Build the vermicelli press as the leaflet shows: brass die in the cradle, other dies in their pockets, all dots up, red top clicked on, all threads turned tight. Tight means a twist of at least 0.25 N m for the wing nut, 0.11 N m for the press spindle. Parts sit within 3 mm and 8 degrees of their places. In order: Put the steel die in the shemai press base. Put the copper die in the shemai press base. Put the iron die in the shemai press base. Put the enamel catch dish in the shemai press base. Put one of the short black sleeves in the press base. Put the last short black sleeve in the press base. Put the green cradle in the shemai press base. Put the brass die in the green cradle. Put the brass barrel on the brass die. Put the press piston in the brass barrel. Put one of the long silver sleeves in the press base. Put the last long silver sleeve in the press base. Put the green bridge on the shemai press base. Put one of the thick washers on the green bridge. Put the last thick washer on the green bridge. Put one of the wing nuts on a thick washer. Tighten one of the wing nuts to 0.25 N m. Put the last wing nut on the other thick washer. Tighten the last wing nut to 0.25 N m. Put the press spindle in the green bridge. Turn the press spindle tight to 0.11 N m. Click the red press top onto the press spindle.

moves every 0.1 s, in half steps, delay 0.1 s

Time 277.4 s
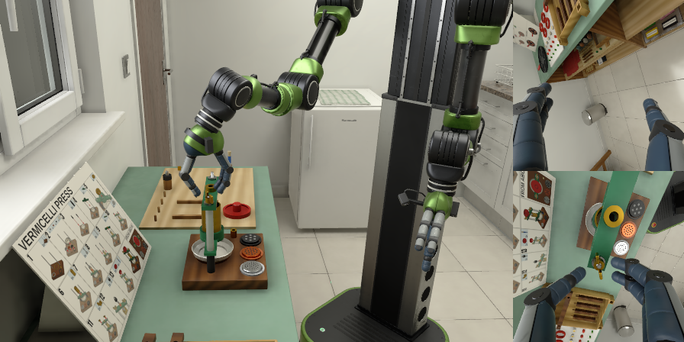C522 R474606489505600502591495540036t500473646i512526646m488526646e531564568 L593628455467570437533571562126t500575645i512426647m488426647e645597554

R501522503502500501500t500505500i500496500m500496500
R501520503t500505500i500496500m500496500
R501514503t500505500i500496500m500496500
Rt500505500i500496500m500496500
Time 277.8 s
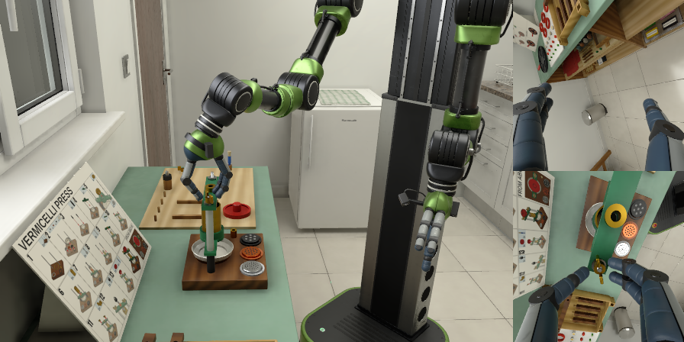C522 R474609489505600503591495540025t500479645i512521646m488522646e531565568 L593628455467570437533571562126t500575645i512426647m488426647e645597554

Rt500505500i500496500m500496500
Rt500505500i500496500m500496500
Rt500505500i500496500m500496500
Rt500500499i500496500m500496500
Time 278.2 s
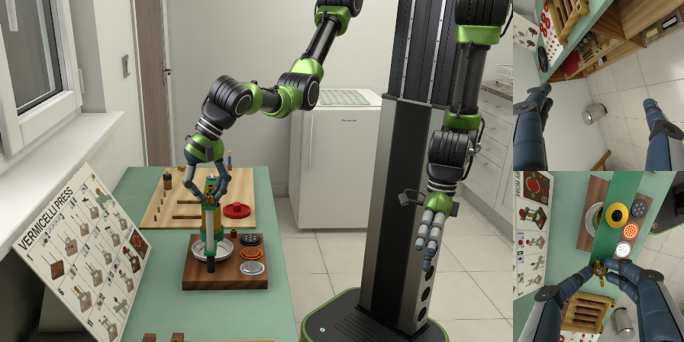C522 R474610489505600503591495540015t500485646i512516646m488517646e531565568 L593628455467570437533571562126t500575645i512426647m488426647e645597553

Rt500499499i500496500m500496500
R502498504498504499500i500496500m500495500
R501498503497528501500i500501500m500499500
R500498504496554500500t500512496i500493497m500493497
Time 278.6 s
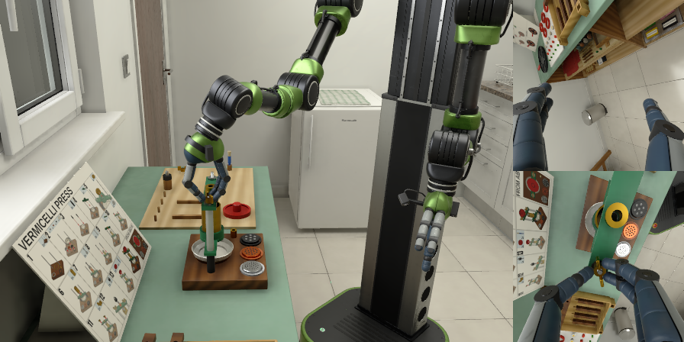C522 R474610489505600503592495540012t500484645i512513646m488513647e532565568 L593628455467570437533571562126t500575645i512426647m488426647e645597554

R500498504494572499500t500523489i500485493m500485493
R500498504494580499500t500529483i500478489m500477488
R502498504493582501500t500524487i500483492m500478489
R504498505492584502500t500524486i500484492m500475487
